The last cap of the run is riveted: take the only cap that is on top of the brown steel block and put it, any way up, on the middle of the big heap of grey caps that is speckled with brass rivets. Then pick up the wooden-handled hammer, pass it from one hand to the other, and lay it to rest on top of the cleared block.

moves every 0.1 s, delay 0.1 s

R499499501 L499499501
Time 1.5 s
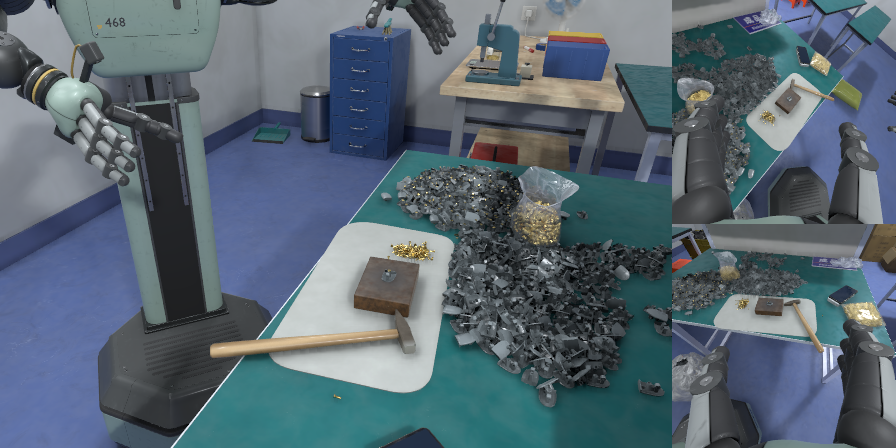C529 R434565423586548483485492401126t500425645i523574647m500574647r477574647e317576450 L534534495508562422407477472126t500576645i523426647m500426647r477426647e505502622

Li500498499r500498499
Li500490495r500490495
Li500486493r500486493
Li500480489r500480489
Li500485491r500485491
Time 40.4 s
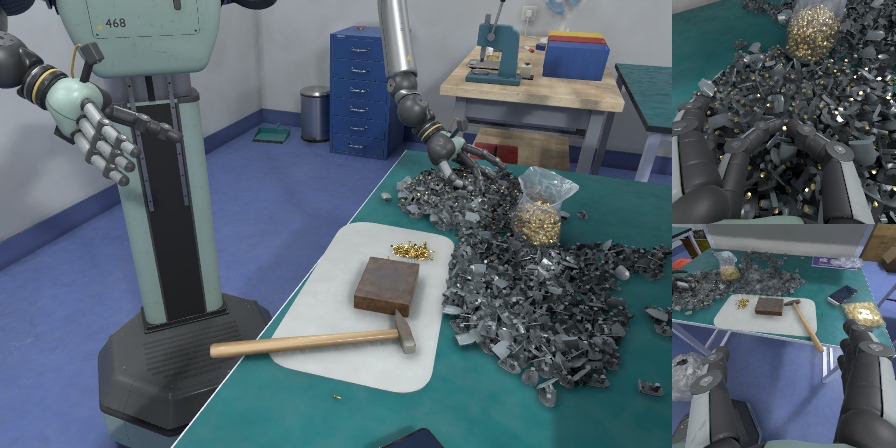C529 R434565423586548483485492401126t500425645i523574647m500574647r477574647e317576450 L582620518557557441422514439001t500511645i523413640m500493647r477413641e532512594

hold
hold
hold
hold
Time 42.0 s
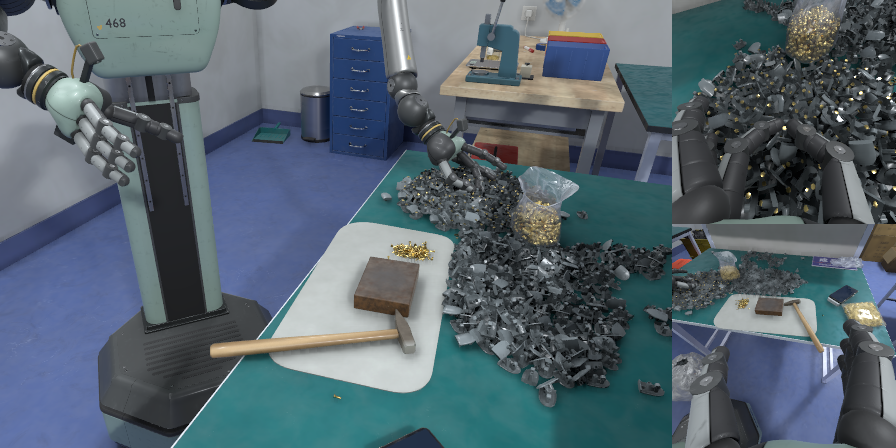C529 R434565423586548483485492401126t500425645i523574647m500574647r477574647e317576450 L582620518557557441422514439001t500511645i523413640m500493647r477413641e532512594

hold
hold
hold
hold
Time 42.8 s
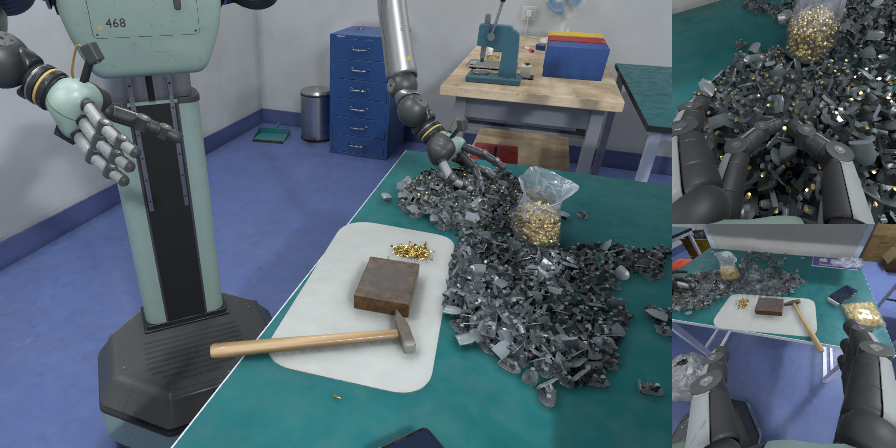C529 R434565423586548483485492401126t500425645i523574647m500574647r477574647e317576450 L582620518557557441422514439001t500511645i523413640m500493647r477413641e532512594

hold
hold
hold
hold
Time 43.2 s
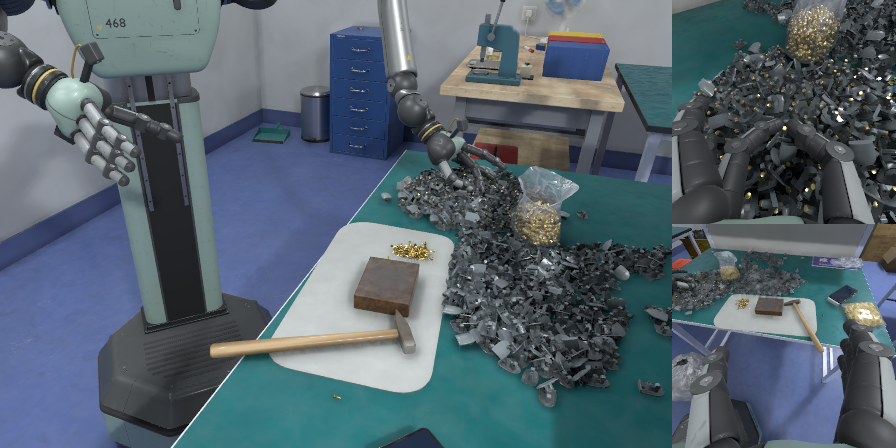C529 R434565423586548483485492401126t500425645i523574647m500574647r477574647e317576450 L582620518557557441422514439001t500511645i523413640m500493647r477413641e532512594

hold
hold
hold
hold
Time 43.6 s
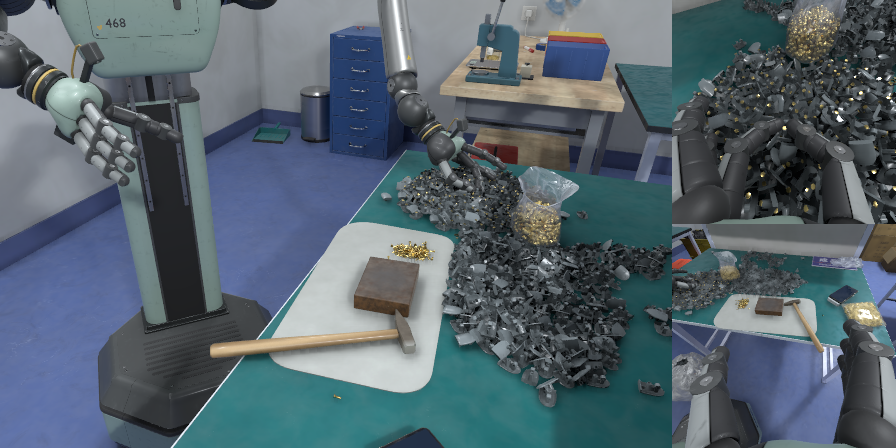C529 R434565423586548483485492401126t500425645i523574647m500574647r477574647e317576450 L582620518557557441422514439001t500511645i523413640m500493647r477413640e532512594

hold
hold
hold
hold
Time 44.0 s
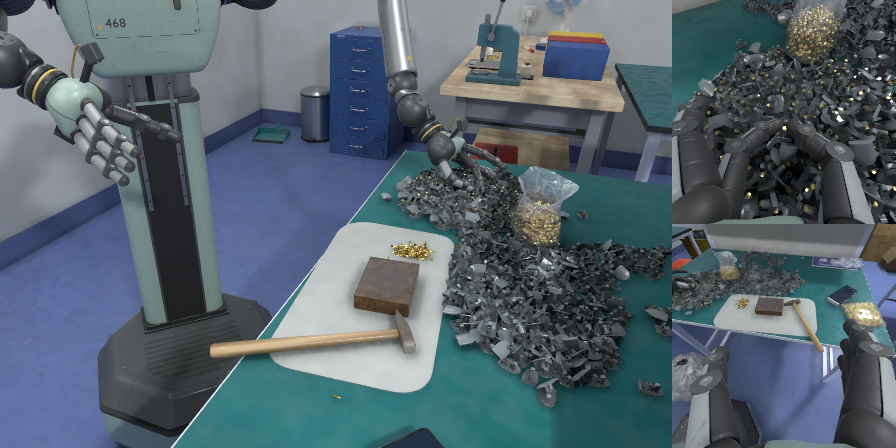C529 R434565423586548483485492401126t500425645i523574647m500574647r477574647e317576450 L582620518557557441422514439001t500511645i523413640m500493647r477413641e532512594

hold
hold
hold
hold
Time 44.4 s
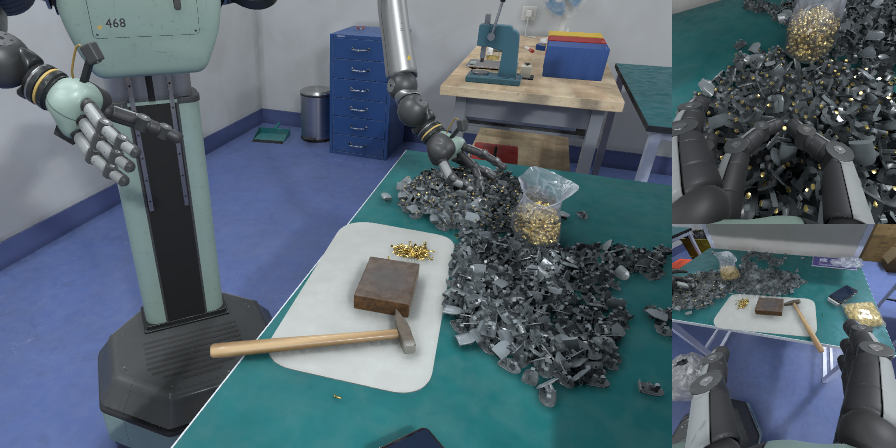C529 R434565423586548483485492401126t500425645i523574647m500574647r477574647e317576450 L582620518557557441422514439001t500511645i523413640m500493647r477413641e532512594

hold
hold
hold
hold
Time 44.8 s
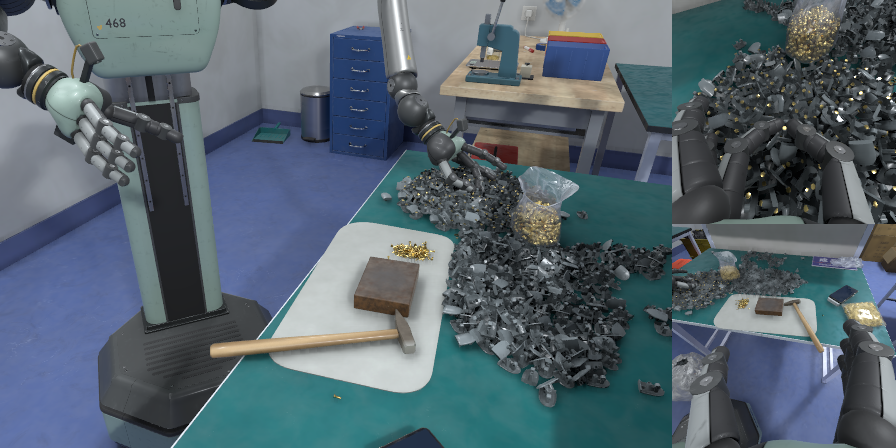C529 R434565423586548483485492401126t500425645i523574647m500574647r477574647e317576450 L582620518557557441422514439001t500511645i523413640m500493647r477413641e532512594

hold
hold
hold
hold
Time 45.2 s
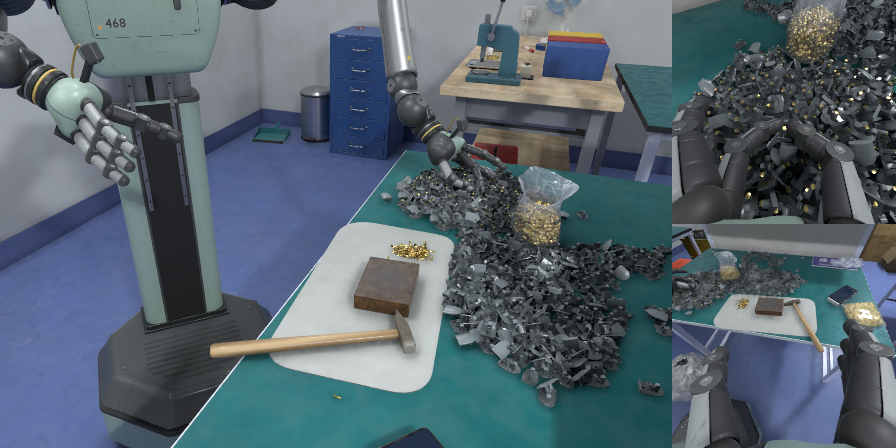C529 R434565423586548483485492401126t500425645i523574647m500574647r477574647e317576450 L582620518557557441422514439001t500511645i523413640m500493647r477413641e532512594

hold
hold
hold
hold
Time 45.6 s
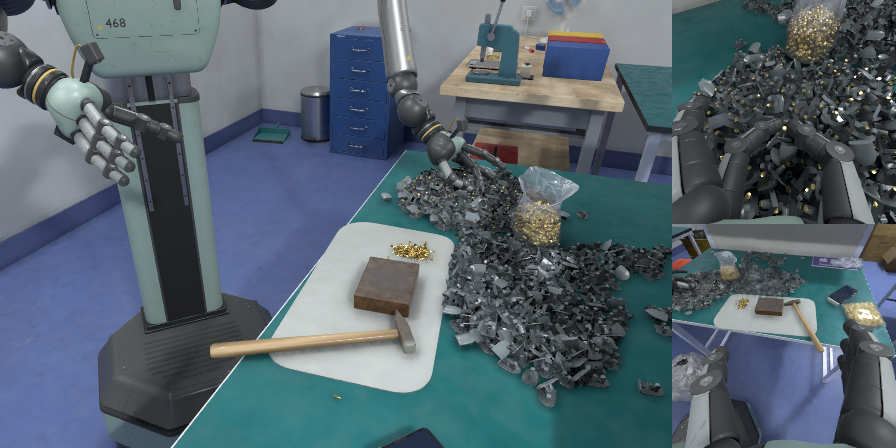C529 R434565423586548483485492401126t500425645i523574647m500574647r477574647e317576450 L582620518557557441422514439001t500511645i523413640m500493647r477413641e532512594

hold
hold
hold
hold
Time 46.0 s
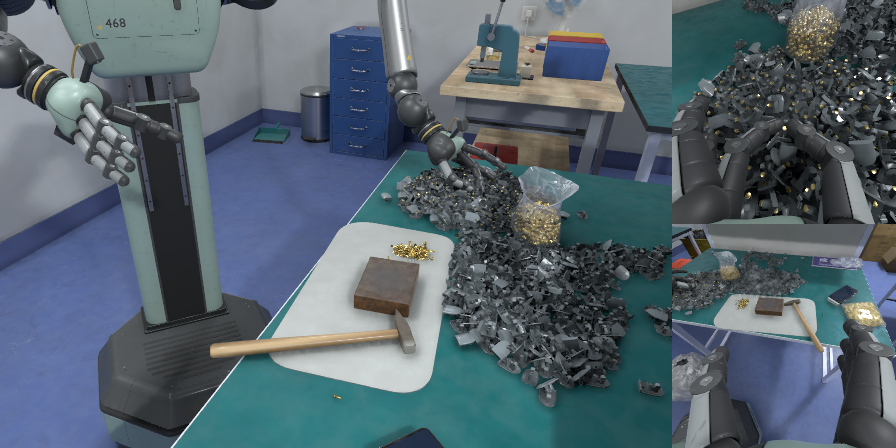C529 R434565423586548483485492401126t500425645i523574647m500574647r477574647e317576450 L582620518557557441422514439001t500511645i523413640m500493647r477413641e532512594

hold
hold
hold
hold
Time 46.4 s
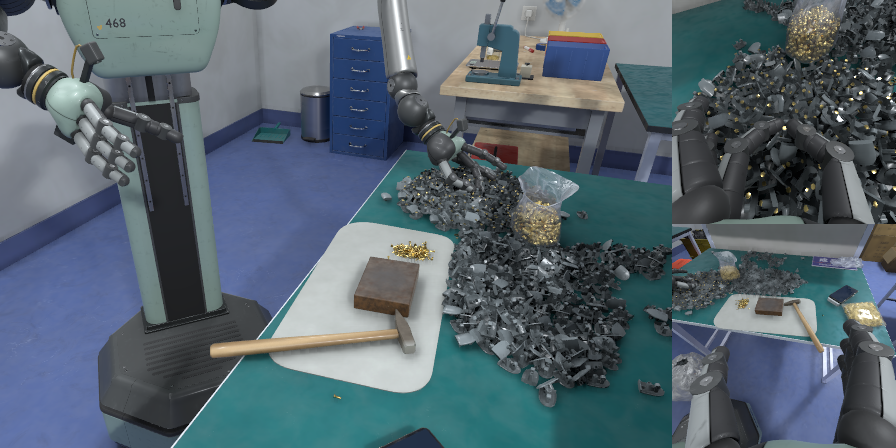C529 R434565423586548483485492401126t500425645i523574647m500574647r477574647e317576450 L582620518557557441422514439001t500511645i523413640m500493647r477413641e532512594

hold
hold
hold
hold
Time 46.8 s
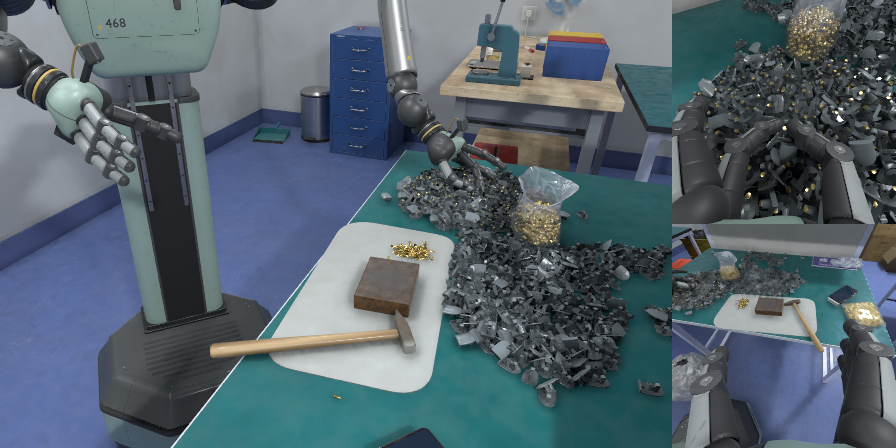C529 R434565423586548483485492401126t500425645i523574647m500574647r477574647e317576450 L582620518557557441422514439001t500511645i523413640m500493647r477413641e532512594

hold
hold
hold
hold
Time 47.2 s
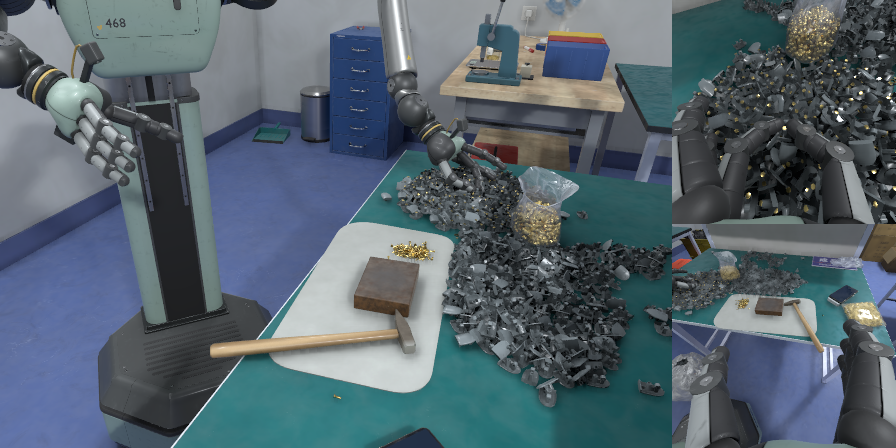C529 R434565423586548483485492401126t500425645i523574647m500574647r477574647e317576450 L582620518557557441422514439001t500511645i523413640m500493647r477413641e532512594

hold
hold
hold
hold
